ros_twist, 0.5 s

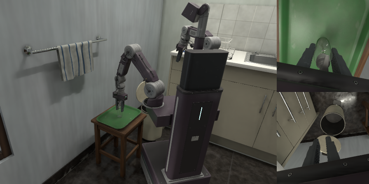R 411 -134 904, 32 -1 -95, -65 73 -23, 17. L 314 367 532, 0 0 -100, 74 67 0, 39. Camera -995 601 1296, 87 -25 -41, -25 -97 5

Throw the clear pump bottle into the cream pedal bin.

right_twist: {linear: {x: 0.000, y: 0.000, z: 0.000}, angular: {x: 0.00, y: 0.00, z: 0.00}}
right_gripper: {position: 0.017}
left_twist: {linear: {x: -0.001, y: -0.001, z: 0.084}, angular: {x: 0.00, y: 0.00, z: 0.00}}
left_gripper: {position: 0.035}
